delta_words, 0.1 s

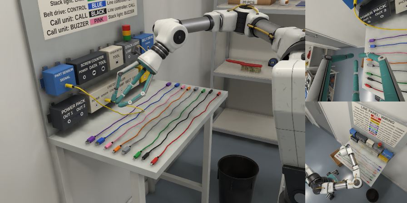R -131 409 924, -66 67 -33, 60 74 30, 18, tips 0 -15 199, 13 7 200, -13 7 200. Base. Camera 584, -2 41 91, 100 4 0

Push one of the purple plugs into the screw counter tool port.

R left 22 down 29 away 14 ccw 12 open 1t500500500i500500500m500500500 B500500500
